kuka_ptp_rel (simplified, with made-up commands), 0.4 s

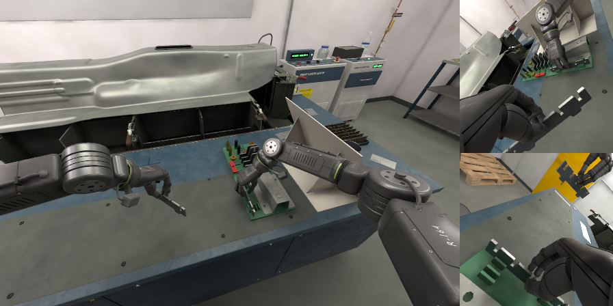R joints 75 27 -90 69 116 -65 -75, 538 -60 797, -1 0 -100, -28 96 0, 13, tips 12 27 104, 20 52 105, 5 52 105, -8 34 56, -18 33 50. L joints 95 72 -94 136 69 -60 40, 427 185 937, 0 0 -100, -86 51 0, 0, tips 12 -33 104, 20 -45 105, 6 -45 105, -8 -36 47, -18 -35 43. Torso joints 648. Base. Head 0 40. Camera 139 1 1328, 76 0 -65, 0 -100 0

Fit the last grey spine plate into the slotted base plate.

R: GRIP(4.4)
R: SET_thumb({thumb_x 0.0, thumb_y 4.8, thumb_z -0.7})
R: SET_index({index_x -0.1, index_y -5.3, index_z -0.4})
R: SET_middle({middle_x 0.0, middle_y -5.2, middle_z -0.1})
